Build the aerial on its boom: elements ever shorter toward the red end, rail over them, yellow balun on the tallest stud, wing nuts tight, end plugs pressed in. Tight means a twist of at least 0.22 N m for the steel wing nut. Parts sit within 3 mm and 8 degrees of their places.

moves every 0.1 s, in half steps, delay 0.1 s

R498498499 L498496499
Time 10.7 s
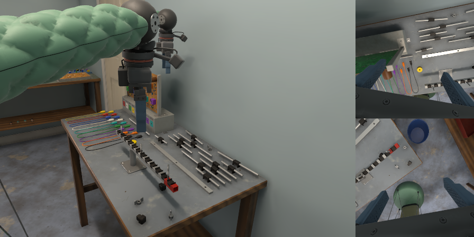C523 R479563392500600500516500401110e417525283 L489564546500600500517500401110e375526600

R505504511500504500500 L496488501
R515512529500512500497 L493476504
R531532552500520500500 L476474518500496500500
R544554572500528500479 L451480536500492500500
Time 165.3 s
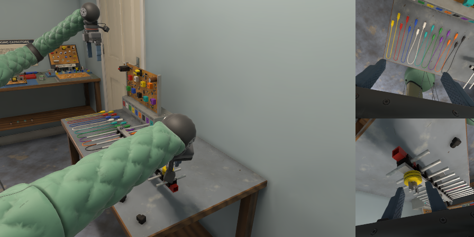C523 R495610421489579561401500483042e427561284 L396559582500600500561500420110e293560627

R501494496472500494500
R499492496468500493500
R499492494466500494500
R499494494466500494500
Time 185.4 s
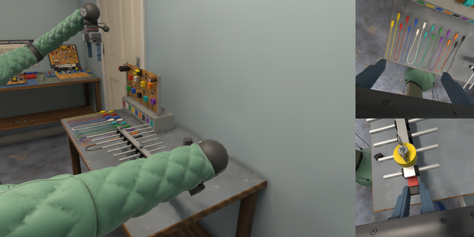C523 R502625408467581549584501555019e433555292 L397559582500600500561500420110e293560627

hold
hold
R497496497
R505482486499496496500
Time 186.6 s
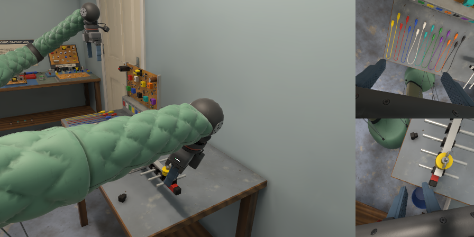C523 R493608398468594512532499595030e432542293 L396558582500600500561500420110e293560627

R429520519496442476500e504496507
R432526525498440476500e503498505
R436528526500440475500
R437532528505440476500
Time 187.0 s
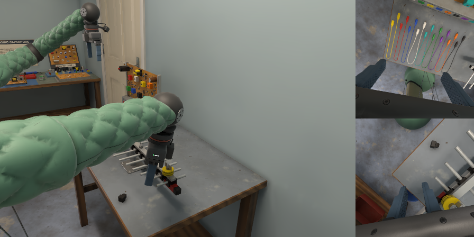C523 R480613403482598500493499600030e431541293 L396559582500600500561500420110e293560627

R441536529507444478500
R443540530511444477500
R444542534513442478500e504524499
R447548535514440480500e503524497
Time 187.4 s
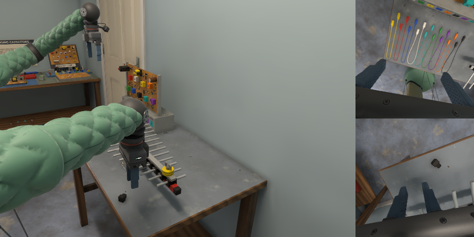C523 R468622410500600501451499587030e430544291 L396559582500600500561500420110e293560627

R451548536516442482500e503532497
R459552535517446486500e502540493
R470550530518452488500e503540495
R480544521514462490500
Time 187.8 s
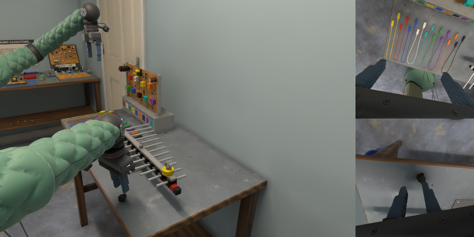C523 R458633419509598515419499558030e430550289 L396559582500600500561500420110e294560627

R491530513511474495500
R495516505508486498500
hold
hold
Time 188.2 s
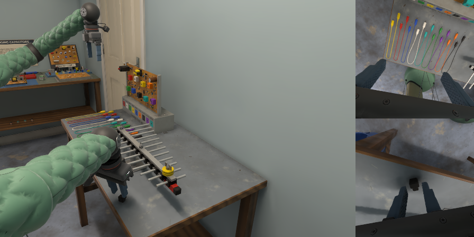C523 R457639421510597523410499543030e430556288 L397559582500600500561500420110e293560627

R498498499500500500500
hold
hold
R500498500
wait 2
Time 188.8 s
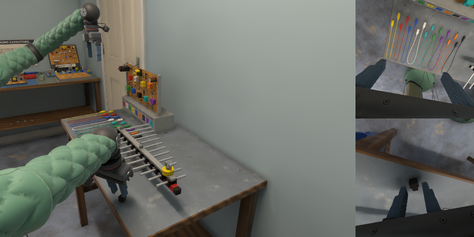C523 R457639422510597523410499543030e430556288 L396559582500600500561500420110e293560627

hold
R498502499498510499500
R498508499498518499500
R499520502
R503528503500504500500
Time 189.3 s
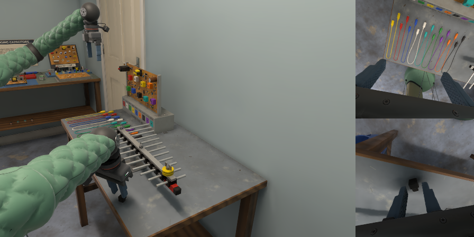C523 R457640422512597521413500549030e431557289 L396559582500600500561500420110e293560627

R503524503
R500516502
R500508500e509498512
R500502498500500500470e506498509
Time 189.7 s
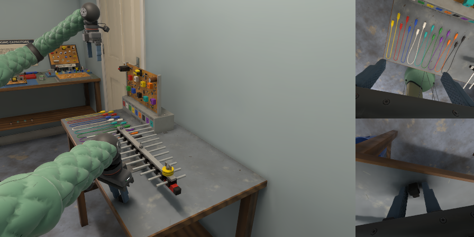C523 R457646423512597521414500551030e432560291 L397559582500600500561500420110e294560627

hold
hold
hold
R497494497
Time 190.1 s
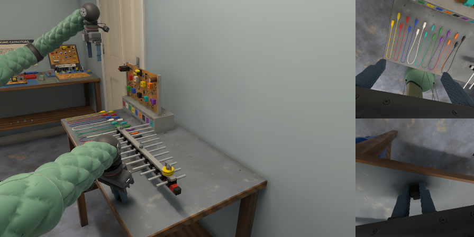C523 R457646423512597521414500551019e433559291 L396559582500600500561500420110e293560627

R494470493
R491442488500502500500
R482420486500514500500e487464489
R474414494500528500500e493458498
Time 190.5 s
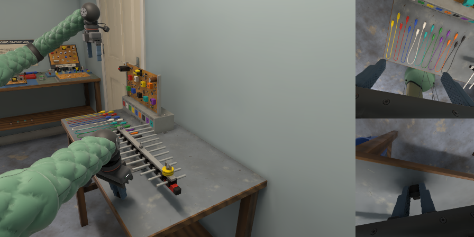C523 R457640422512597521414500551019e431557289 L397559582500600500561500420110e293560627

R459424524500542500500e518460531
R445440554500550500500e543464568
R441450578500556500500e560460605
R445460589500558500500e567460624
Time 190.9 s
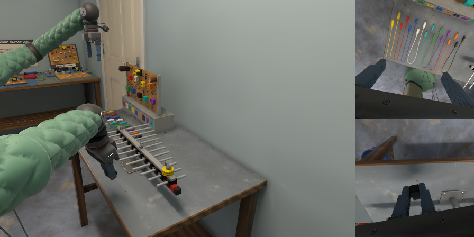C523 R448624427518597517433500574019e434547295 L396558582500600500561500421110e293560627

R447462597500560500500e567458642
R451464596500558502500e558464646
R455468602500560502500e552468654
R461472602502558500500e540472657
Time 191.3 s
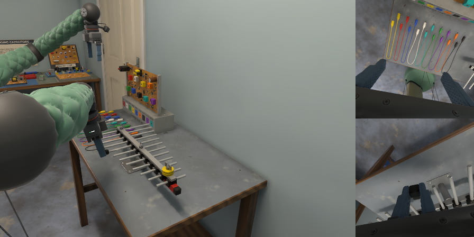C523 R437616448523597507471500596019e447538323 L397559582500600500561500420110e294560627

R464476605502558500500e530476659
R468480606500560500500e521482655
R473484611500560500500e513488657
R479490610502558500500e504496645
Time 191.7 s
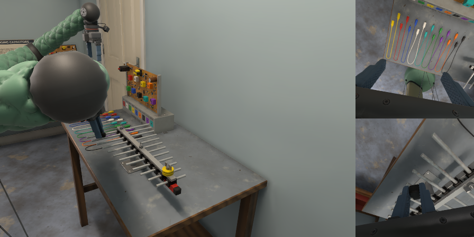C523 R430611472524597496516500599019e454531357 L396559582500600500561500420110e294560627

R487500608502558500500e498506638
R495510608502558500500e494516635
R505524608502558500500
R515538597502556500500
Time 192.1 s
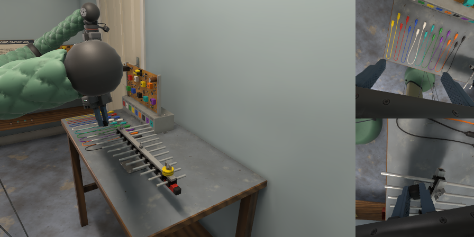C523 R427611497519597486557500582019e454530387 L396559582500600500561500420110e294559627

R522548575502548500500
R526546547502534500500
R521542518502520500500
R514530497
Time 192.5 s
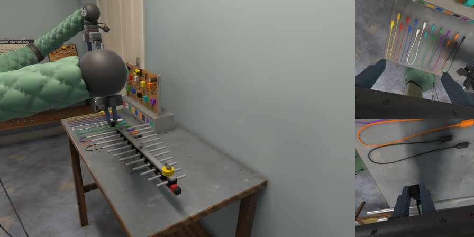C523 R432621514513597480582500557019e453538405 L397559582500600500561500420110e294559627

R506514490
hold
hold
hold
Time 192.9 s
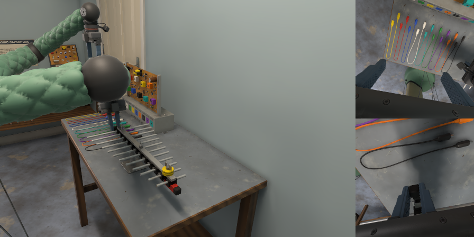C523 R434626514513597480584500554019e454540405 L396558582500600500561500420110e294559627

R500498498
R501498496
R502498493498500499500
R504498491
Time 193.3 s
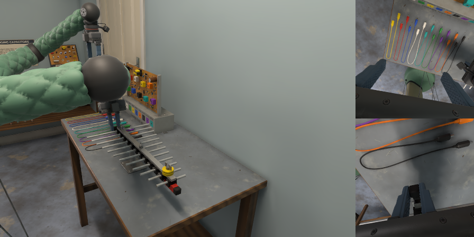C523 R434626514513597480584500554019e454540405 L396559582500600500561500420110e294559627

R503498489
R503496489
R503496489
R503498489
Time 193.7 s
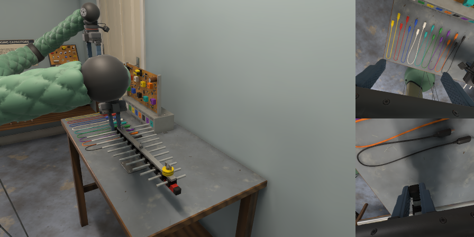C523 R435626512513597479584500554019e454540404 L396559582500600500561500420110e294559627

R505498488
R507496486
R508496484
R508494484
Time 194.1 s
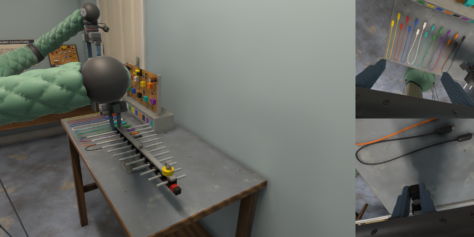C523 R436626511513597480584500554019e454540402 L396559582500600500561500421110e294559627

R510494481
R511496479
R512494481
R513496478
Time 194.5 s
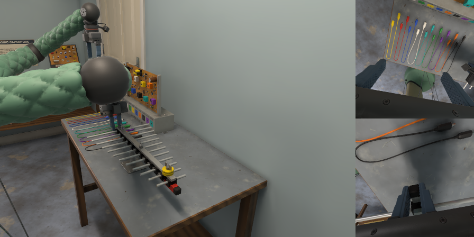C523 R437626510513597481584500554019e455541400 L396559582500600500561500421110e294559627

R499496496500500498500
hold
hold
hold
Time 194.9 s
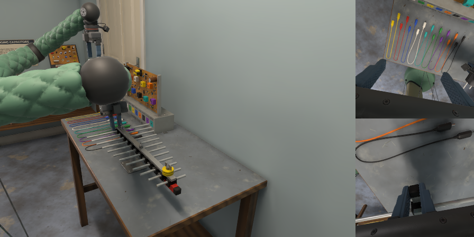C523 R437626510513597481584499555019e455541399 L397558581500600500561500420110e295559627

hold
hold
R500494498496500499500
R497496503
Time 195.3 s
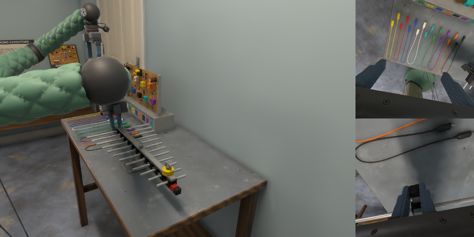C523 R437626510513597481584499555019e455541400 L396559582500600500561500420110e294559627

hold
hold
R497494503
hold
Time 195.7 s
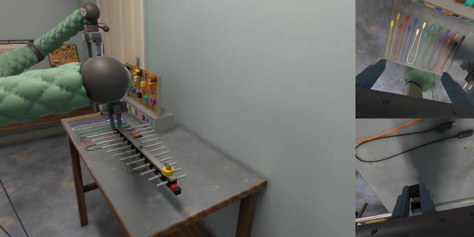C523 R437626510513597479584500554019e454540401 L397558581500600500561500420110e294559627

R497494503502500500500
R496494501
R498494500502500500511
hold
R498494500
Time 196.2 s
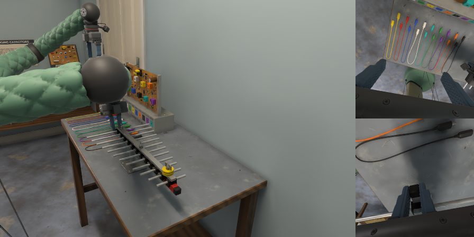C523 R437626510513597479584500554019e454540402 L396559582500600500561500420110e294559627

hold
R498492499500500500507
R487470507
R475442516500500500536
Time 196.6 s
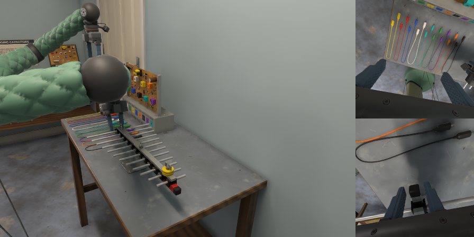C523 R436625510513597479584500554037e454540402 L396559582500600500561500420110e294559627

R463412517
R454392513502500500522
R452394505
R457402500500500500500
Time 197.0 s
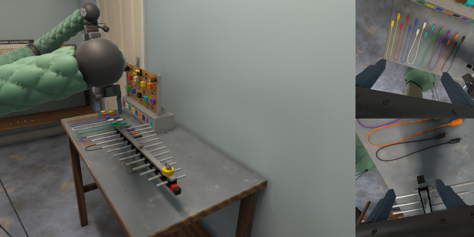C523 R428606514514597480584499554080e451531404 L396559582500600500561500420110e294559627

R468428497
R479452497
R489478497
R495490497
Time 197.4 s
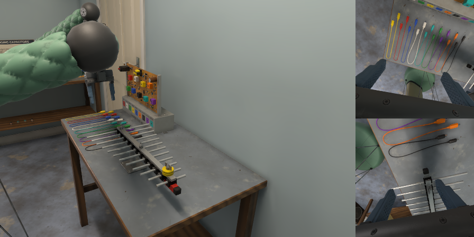C523 R422592514514597480584500554080e448522404 L396559582500600500561500420110e294559627

hold
hold
hold
hold
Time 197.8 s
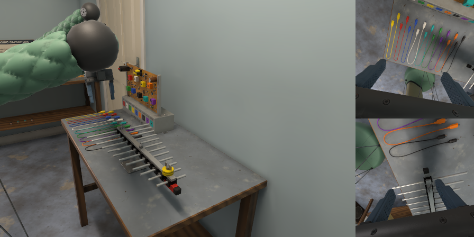C523 R422592514513597480584500554080e448521404 L396559582500600500561500420110e294559627

hold
hold
hold
hold
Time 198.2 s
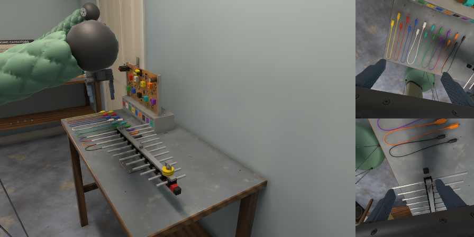C523 R422592514513597480584500554080e448521404 L396559582500600500561500420110e294559627

done
